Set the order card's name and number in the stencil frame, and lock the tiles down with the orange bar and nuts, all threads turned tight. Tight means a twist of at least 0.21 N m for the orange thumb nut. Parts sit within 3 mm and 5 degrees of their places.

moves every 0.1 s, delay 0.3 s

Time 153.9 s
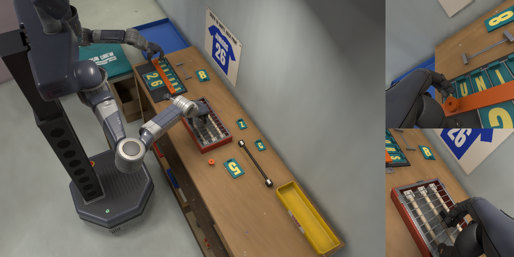C553 R507783470498600501555500584035t515523624i523572625m506573625r490540565l479539559e448721386 L451799592499600500423499436044t515483624i524424626m506424626r490460565l478460557e357764598

R519500453500487499500e498508501 Ll501501501
R519502453500487499500e505507504
R518507455500487499500e509507506
R513523468499490499500e511513509
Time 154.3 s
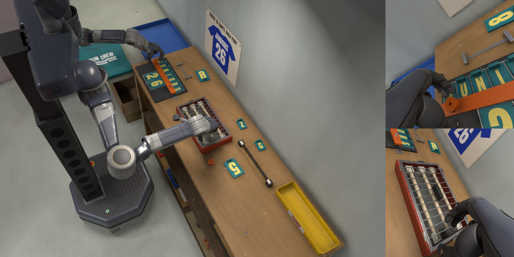C553 R515783451499600501540500591039t515520624i524574625m506574626r490541566l479539560e443725385 L451799592499600500423499436044t515483624i524424626m506424626r490460566l478460559e357764598

R507537481499492499500e510518511
R502537492e507518510
R499528498e504514507
R498515500
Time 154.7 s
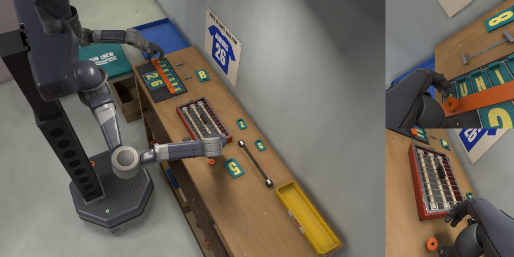C553 R522790435499600501525499597039t515520624i523574625m506574626r490541566l479539560e446729387 L451799591499600500423499436044t515483624i524424626m506424626r490460566l479461560e357764598

R499504500
hold
hold
hold
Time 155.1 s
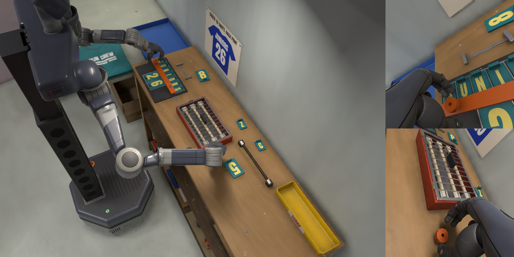C553 R523801433500600501522499598039t515520624i523574625m506574626r490541566l479539560e447735390 L451799592499600500423499436044t515483624i524424626m506424626r490460566l479461560e357764597

hold
R498499501 L499500501
R498498501 L499500502
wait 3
R499506500
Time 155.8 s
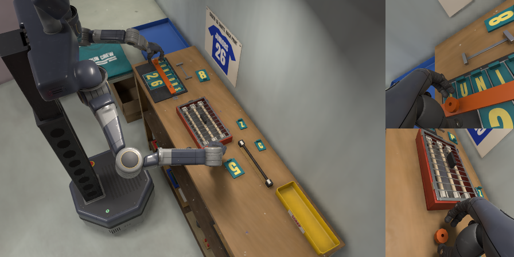C553 R523800434500600500522500598039t515520624i523574625m506574626r490541566l479539560e447735390 L451799592499600500423499436044t515483624i524424626m506424626r490460566l479461560e357763598

R498512500t500504500i500497500m500495499
R498512500499500500500i500496500
R499509500t500504500i500496500m500495500
R499505501t500503500i500496500m500496500
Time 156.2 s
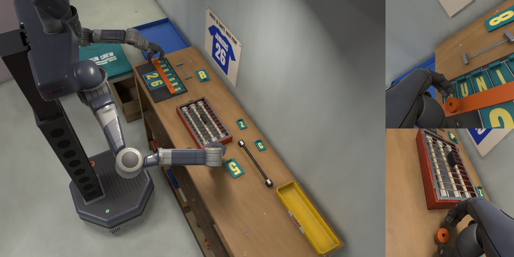C553 R522803434500600501522499598038t515520624i523574625m506573625r490541566l479539560e447737391 L451799592499600500423499436044t515483624i524424626m506424626r490460566l479461560e357763598

Rt500503500i500496500m500496500
Rt500503500i500496500m500495500
Rt500503500i500496500m500496500
Rt500503500i500496500m500496500
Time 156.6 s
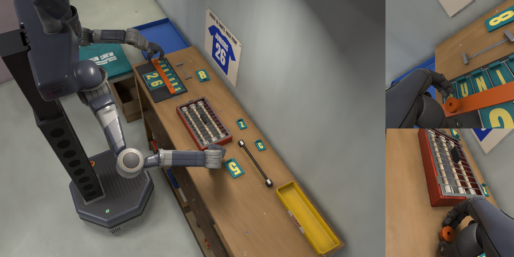C553 R522806434500600500522500597029t515525624i523569625m506568625r490541566l479539560e447738391 L451799592499600500423499436044t515483624i524424626m506424626r490460566l479461560e357763598

Rt500499500i500496500m501500500
R499497500i500496500m500501500
R499485500t500504499i500500499m500498499
R498471501500499500500t501510498i500499499m500495498r500500498l500500498e501483493
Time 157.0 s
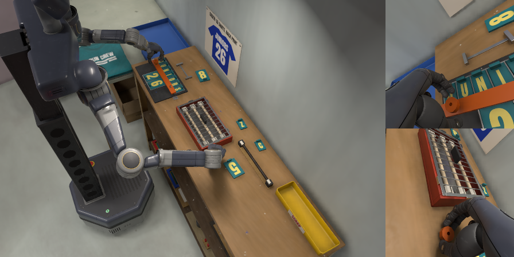C553 R522806434500600500522500597023t515526624i524564625m506564625r490541566l479539560e447738391 L451799592499600500423499436044t515483624i524424626m506424626r490460566l479461560e357763598

R496460506500496500500m500496499r500500497l501500497e503479493
R492456514500492500500t500506499e504479495
R486468529500489500500t500506499i499496499r500500497l501501497e506486499
R480485542500487500500t500508498m500495498r500500497e510494504
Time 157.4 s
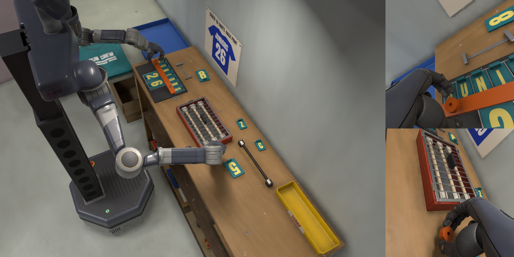C553 R522798434500600499521501598021t515527624i524564625m506563625r490541565l478539559e447734390 L451799592499600500423499436044t515483624i524424626m506424626r490460566l479461560e357764598

R477496549500486500500t501509498l500500498e511500507
R477499550500486500500i499496499m500495498r500500497l500500498e515501510
R477500550501486501500t501510498i499495499l500500498e517502512
R477499549501486500500r500501497l500501498e519502515
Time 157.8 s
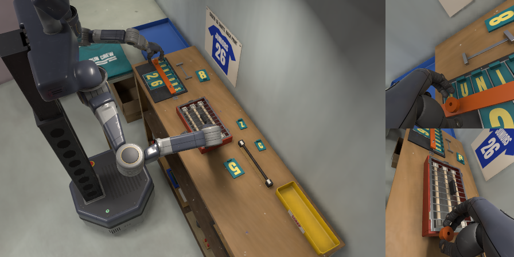C553 R516786448500600499504501600021t515528624i524564625m506563625r490541561l479540555e449728389 L451799592499600500423499436044t515483624i524424626m506424626r490460566l479461560e357764598

R476499549501486500500l500501498e520502517
R476499550500486500500e523502521 L498500500
R477499550500486500500t501510497m500494498r499501499l500501499e525502524
R477499549500486500500t501511497l500501499e525501527
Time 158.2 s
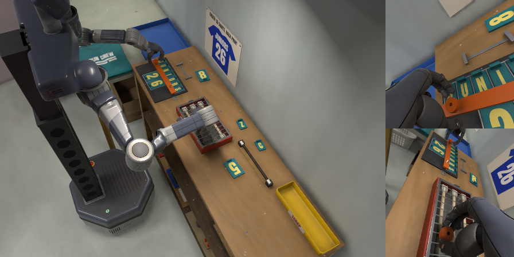C553 R506786470500600500482500598020t515528624i523564625m506563625r490541558l479541553e456729394 L451799592499600500423499436044t515483624i524424626m506424626r490460566l479461560e357764598

R477499549501486500500r499501499e525501531
R477499549501486500500e525501535
R477500549500487500500m499494498r500501499e524501538
R478499549500487500500i499494498e523501543
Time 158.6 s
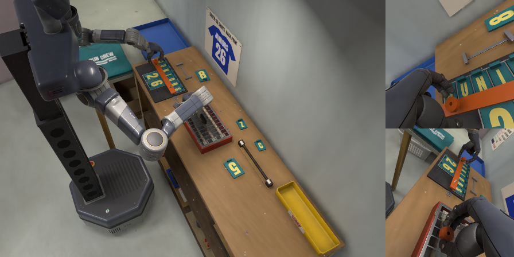C553 R496786492500600499461501592020t515528624i523564625m507563625r490542557l478542551e467729404 L451799592499600500423499436044t515483624i524424626m506424626r490460566l479461560e356764598

R478499549501486500500t501512497e520501545
R477499549501486500500e517501548
R477499549501486499500e514499552
R477500548501486499500e510499554
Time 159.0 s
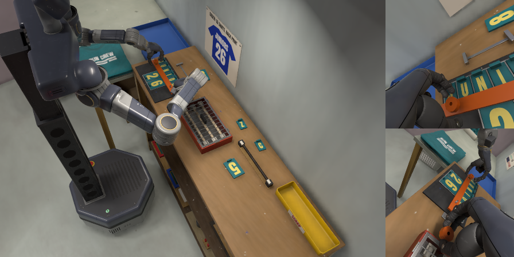C553 R487786514500600499443500582020t515528624i523564625m506563625r490543556l478542551e478729421 L451800592499600500423499436044t515483624i524424626m506424626r490460566l479461560e356764597

R478505546500486500500e504504555
R479511542500487500500e499507552
R486518528501492500500e496509535
R493521513501497500500e496509519
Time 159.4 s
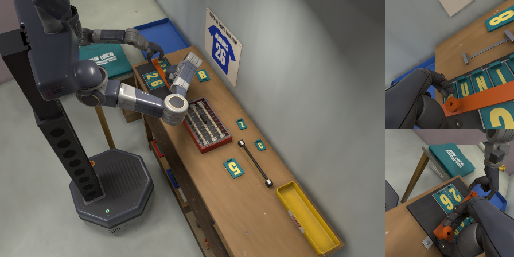C553 R477787536500600500426500568020t515528624i523564625m506563625r490543556l478542551e484729443 L451799592499600500423499436044t515483624i524424626m506424626r490460566l479461560e356764598

R498514502e497508506
hold
R500500498
hold
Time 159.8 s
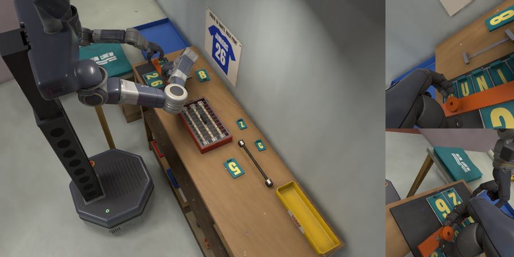C553 R472795547500600499420500559020t515528624i523564625m506563625r490543556l478542551e483732459 L451800592499600500423499436044t515483624i524424626m506424626r490460566l479461560e356764597

hold
Rt500512497
hold
R500499498
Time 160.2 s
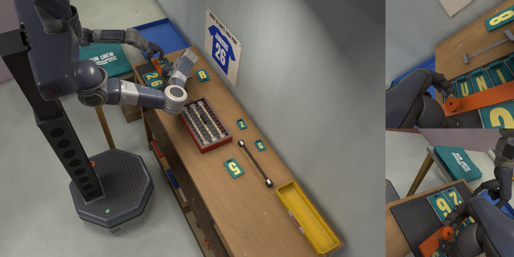C553 R472795547500600500420500560020t515528624i523564625m506563625r490543556l478542551e483733459 L451800592499600500423499436044t515483624i524424626m506424626r490460566l479461560e356764597

hold
hold
hold
R499500499
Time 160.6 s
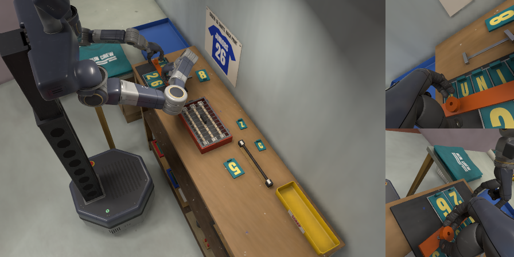C553 R473795547500600500420500560020t515528624i523563625m506563625r490543556l478542551e483733459 L451800592499600500423499436044t515483624i524424626m506424626r490460566l479461560e356764597

R499502500
R499503500499500499500
R499504499
R500505499
R499506499
R499505499
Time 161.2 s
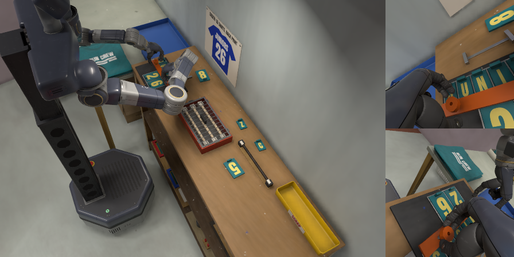C553 R472796547500600500420500560020t515528624i523563625m506563625r490543556l478542551e482733460 L451800592499600500423499436044t515483624i524424626m506424626r490460566l479461560e356764597

R499504499
R499503499
hold
R499500499
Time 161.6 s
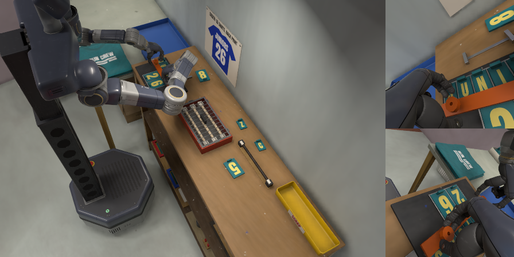C553 R473799547501600499420501560020t515528624i523563625m506563625r490543556l478542551e482735460 L451800592499600500423499436044t515483624i524424626m506424626r490460566l479461560e356764597

hold
Rt500510497i500496499m500495498 L500499500
Rt500504499i500499499m500498499 L504497503501500499500
R499499499t500499500i500501500m500501500 L507495507e507495506
R501498498t500498500i500502500m500502500 L504496512e503494507
R501497497t500497500i500503500m500503500 L500498516e498495505
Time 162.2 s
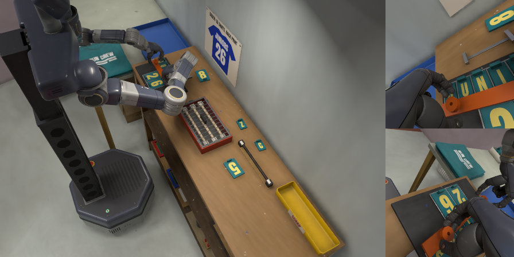C553 R473799547501600499420501560020t515528624i523563625m506562625r490543556l478542551e482735460 L451799592499600500423499436044t515483624i524424626m506424626r490460566l479461560e356764598

R491497497501500500500t500496500i500504500m500504500 L504499518t499496500e501495505
R479497499t500492500i500510500m500512500r500499502l500500502 L511499514t499494500e509495505
R476499504r500498506l501498505 L516500505t500493500e516497504
R479500510t501497500m500507500r500499505l500498503 L517500496t502492500e519498503
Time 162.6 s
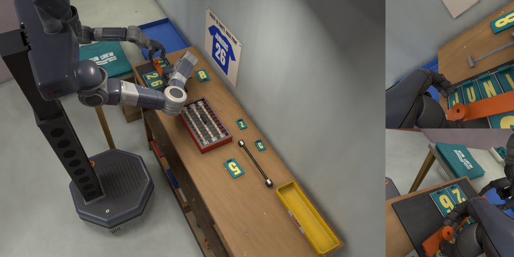C553 R473799546501600499420501560025t515525624i524566625m506565625r490543556l478542551e482735460 L453798597500600500423500436049t516487625i524424626m506424626r490460566l479461560e357762600

R486500516r500499503l501498505 L513500488t504493500e517501500
R495500520t498506499r500498503l501499504 L506501481t506497500e512504497
R506500518t494507499r500498503l501499504 L496501480t507502500e503505495
R515500512t490507500r500499503 L488502483t506507501e494506494
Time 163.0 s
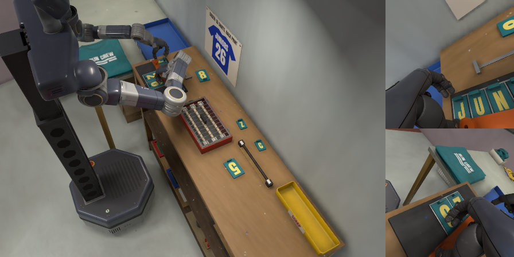C553 R464798548501600500420501560049t517511625i524575625m506577625r490541561l478540555e482735460 L459798601500600501423500436043t510482624i524424626m506424626r490460566l479461560e362760602

R521500502t488501500 L482503491t503512501e486505495
R520501491t490496500r500501501 L480503499t498516502e481503496
R512501483t493491501r500501501 L483502510500499501500t492517502e483499499
R502501479t498489502r500501501 L489501518t491514502
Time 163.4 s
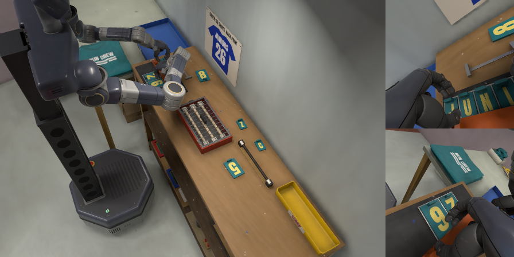C553 R465798555500600500420500560037t520524623i524576625m506577625r490539564l479539559e481735467 L459798594501600501423501436031t520470622i524424626m506424626r490460566l479461560e364762600

R492501482t503489502 L500500519t490505500
R485501488t508493501e502499489 L510499515t490498500
R481501497t511499501 L515499506t492492499
R482500506t511505501 L517499497t496489500
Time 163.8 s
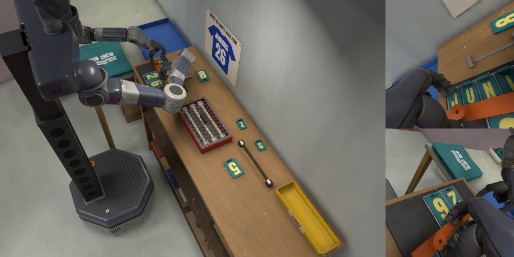C553 R470799550501600501420500560041t504520623i524576625m506577625r490540565l479539559e482735462 L453799597500600500424500435052t521491625i524424626m506424626r490460566l479461560e357762599

R488500514t508511501 L513499488t502488500
R496499519t503514500 L506499481t507489500
R506499516t497515499 L497500479t512494501
R516499511t494511499 L490500479t514500502e495504496
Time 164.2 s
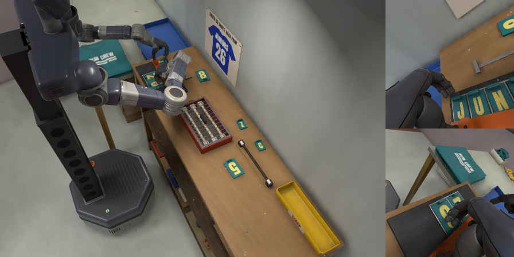C553 R464799549501600500420501560056t515505624i524576625m506577625r490540566l479539559e482735460 L459799601500600500424500435052t505491623i524424626m506424626r490460566l479461560e362760601

R520499499t492504500 L484500485t514509503e488502497
R519499489t491498500 L481502493t514518504
R512500482t492492501 L484503501t511527505
R503500478t496487502 L489502507t506535506
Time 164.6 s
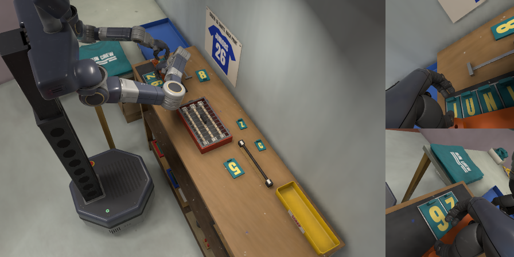C553 R465799556500600500420500560037t522524623i524576625m506577625r490540566l479539559e481735467 L458798596501600501424501436026t508465620i524424626m506424626r490460566l479461560e363761600

R492500480t501485502e503500485 L497503509t501539506
R484501484t508487502e502499489 L505503508t496542504
R480500495t513494502 L511503500t494540502
R480500505t513502501 L514503491t494534499
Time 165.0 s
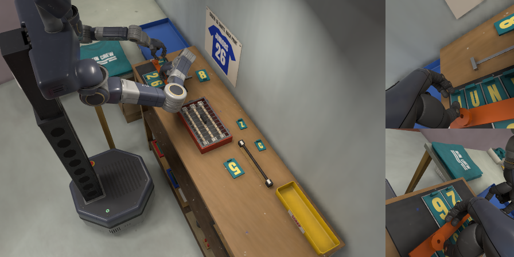C553 R470799551501600501420500560035t505526622i524576625m506577625r490540566l479539559e481735462 L455798599501600501424501435022t525461619i524424626m506424626r490460566l479461560e358761600

R487500513t510509501 L510503482t499526498
R496499518t504513500 L504503476
R507499516t498514500 L496503473t510519498e503505496
R516499510t491512499 L488503472t516521499e495505495
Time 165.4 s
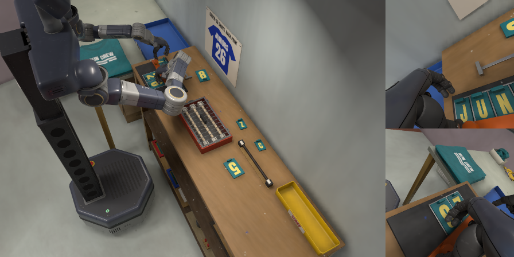C553 R464799549501600500420501560057t516504625i524576625m506577625r490540566l479539559e482735460 L459798602500600501424501435049t512488625i524424626m506424626r490460566l479461560e362760602

R520499499t489505500 L482503478t519525500e487506494
R518500488t491499500 L480503485t521526500e483506494
R512500481t493494501 L482500498t520506499e481503496
R506501478t497488502 L484500507t500485501e481499498
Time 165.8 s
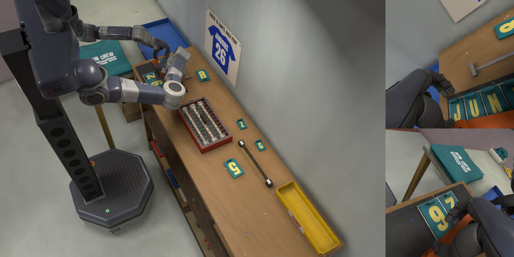C553 R465799556500600499420500560038t524523624i524576625m506577625r490540566l479539559e481735467 L458798598500600502424501436041t500480622i524424626m506424626r490460566l479461560e363761601

R499502476t503481503 L491502500t495480502
R496503474t508478504 L499502486t493483501
R503506482t515478504 L502500484
R513508496t516485503e499501507 L501499491
